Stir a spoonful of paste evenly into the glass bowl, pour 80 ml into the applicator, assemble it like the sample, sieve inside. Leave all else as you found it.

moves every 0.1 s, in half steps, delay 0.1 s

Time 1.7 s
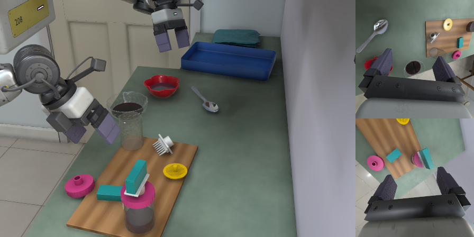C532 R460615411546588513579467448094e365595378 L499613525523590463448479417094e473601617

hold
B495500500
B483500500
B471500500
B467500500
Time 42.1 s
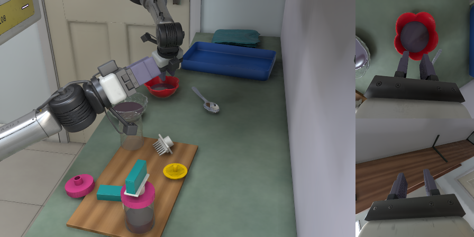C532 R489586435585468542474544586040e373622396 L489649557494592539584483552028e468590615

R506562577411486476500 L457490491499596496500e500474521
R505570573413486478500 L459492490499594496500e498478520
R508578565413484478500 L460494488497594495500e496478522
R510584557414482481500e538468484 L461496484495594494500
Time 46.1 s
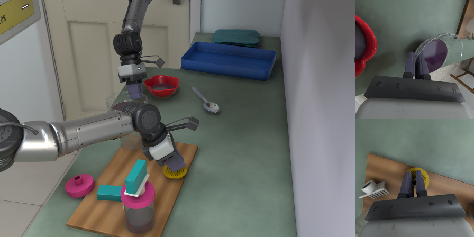C532 R501664451548587509517501401010e412611403 L466661539515591460459469414007e465579628

R471418508500478500500 L508426479507480496500
R447414511498472499500 L509422463511474497500
R430420517500472500500 L512426452511472497500
R423426519499474502500 L515430442511474497500
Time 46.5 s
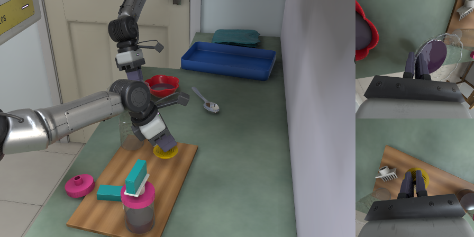C532 R493648454548587515532500405010e409603396 L468647534522593470471476407007e468572624

R423428519499474502500 L516432438511474497500
R434438518500478500500 L514440446509478498500
R448450514500482500500 L510452461507482498500
R470472510 L506474481
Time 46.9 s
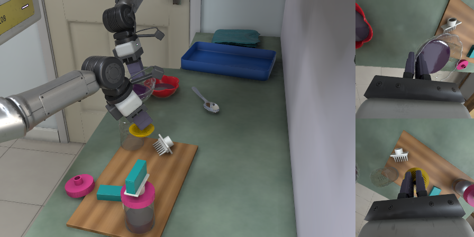C532 R479634457544587523547499412010e402596388 L471635523528594482488485402007e475565608

hold
hold
hold
L500498500
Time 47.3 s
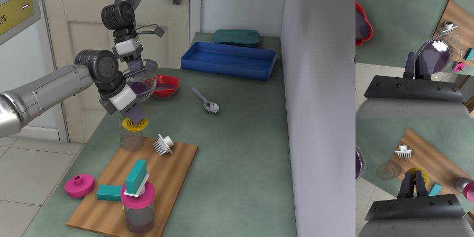C532 R476632458543587524549500413010e401594387 L471633522529594484490486401007e476563604

hold
R502500499
L502498501
hold
